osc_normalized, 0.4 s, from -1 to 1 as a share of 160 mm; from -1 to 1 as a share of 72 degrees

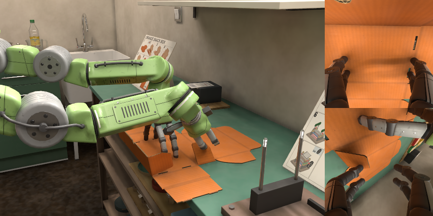R 670 -65 85, 59 52 -61, -5 78 62, 69, tips 19 -43 147, 18 42 147, -18 42 146, -18 -43 147. L 566 35 12, 1 0 -100, -2 100 0, 126, tips 19 79 144, 18 -79 144, -18 -78 144, -18 79 144. Base. Camera 206 -845 470, 37 87 -32, 92 -39 -1

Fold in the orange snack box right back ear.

[-0.006, 0.114, -0.128, 0.000, 0.000, 0.000, -0.08, 0.000, 0.001, -0.006, 0.000, 0.000, 0.000, 0.000, 0.000, 0.000, 0.000, 0.000, 0.000, 0.000, 0.000, 0.000, 0.000, 0.000, 0.000, -1.00, 0.000, -0.007, 0.000, 0.000, 0.000, 0.000, 0.000, 0.000, 0.000, 0.000, -0.008, 0.001, 0.000, 0.000, 0.000]
